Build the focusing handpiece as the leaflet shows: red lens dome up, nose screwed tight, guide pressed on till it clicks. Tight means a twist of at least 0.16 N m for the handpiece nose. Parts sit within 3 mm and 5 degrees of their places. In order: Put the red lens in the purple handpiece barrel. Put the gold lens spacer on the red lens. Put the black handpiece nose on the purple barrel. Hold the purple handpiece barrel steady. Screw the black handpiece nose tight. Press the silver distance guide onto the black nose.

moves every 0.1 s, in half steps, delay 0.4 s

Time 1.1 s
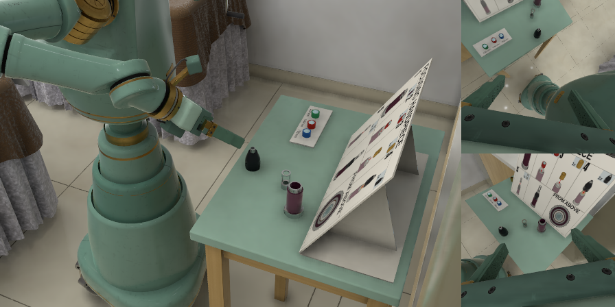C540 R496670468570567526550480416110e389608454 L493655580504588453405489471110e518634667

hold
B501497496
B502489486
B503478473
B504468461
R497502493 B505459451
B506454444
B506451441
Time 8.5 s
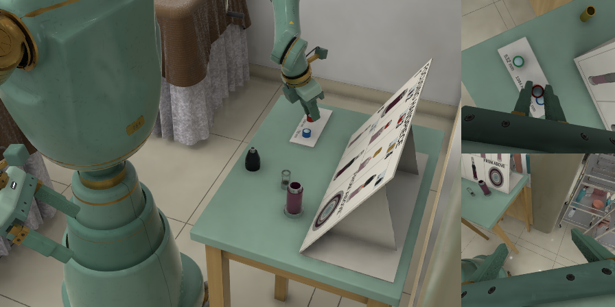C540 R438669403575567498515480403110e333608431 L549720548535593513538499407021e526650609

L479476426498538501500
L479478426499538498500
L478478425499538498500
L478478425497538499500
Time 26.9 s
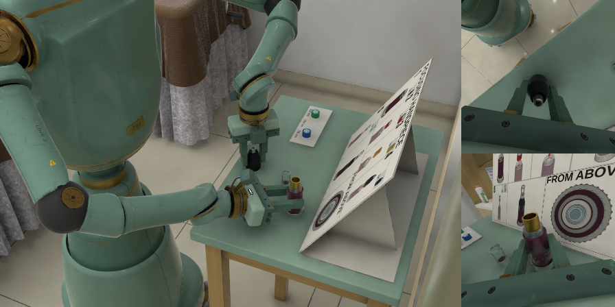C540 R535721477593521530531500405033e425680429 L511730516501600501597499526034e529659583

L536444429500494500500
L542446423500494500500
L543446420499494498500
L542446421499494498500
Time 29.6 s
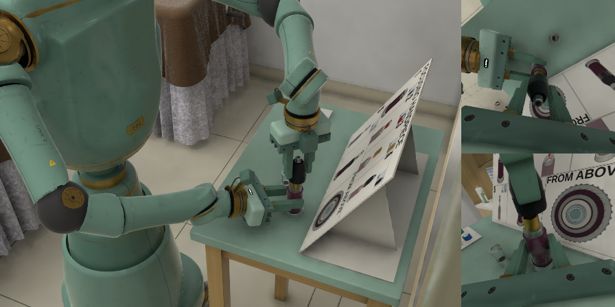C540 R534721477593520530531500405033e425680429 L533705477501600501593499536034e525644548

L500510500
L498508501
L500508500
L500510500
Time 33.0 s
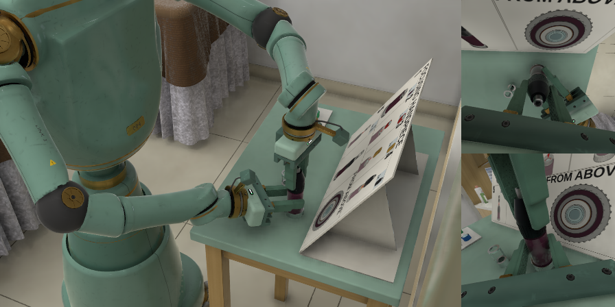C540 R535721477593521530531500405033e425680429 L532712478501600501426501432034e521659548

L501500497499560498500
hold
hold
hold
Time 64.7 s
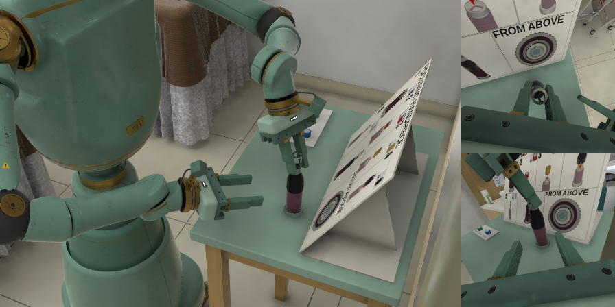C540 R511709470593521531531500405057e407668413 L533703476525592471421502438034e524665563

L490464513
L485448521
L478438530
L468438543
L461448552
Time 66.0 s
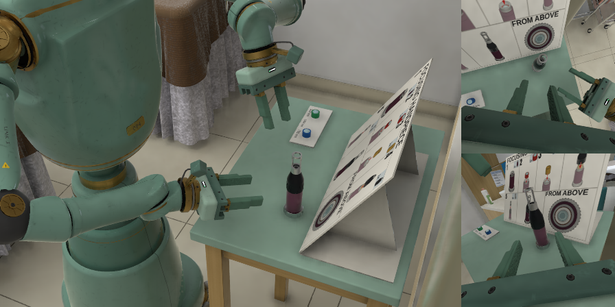C540 R511709470593521531531500405057e407668413 L523683490525592470421501438034e530652572

hold
hold
hold
hold
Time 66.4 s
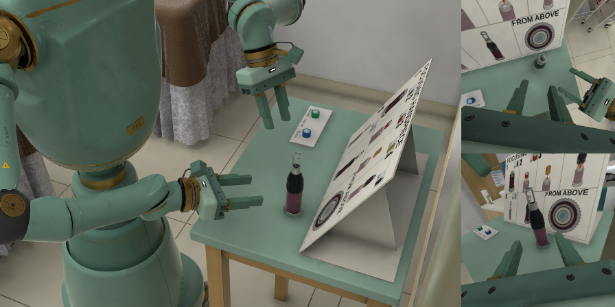C540 R511709470593521531531500405057e407668413 L523683490525592471421501438034e530652572

hold
hold
hold
hold
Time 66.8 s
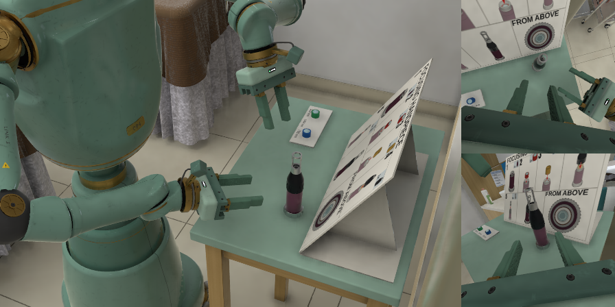C540 R511709470593521531531500405057e407668413 L523683490525592471421501438034e530652572

done
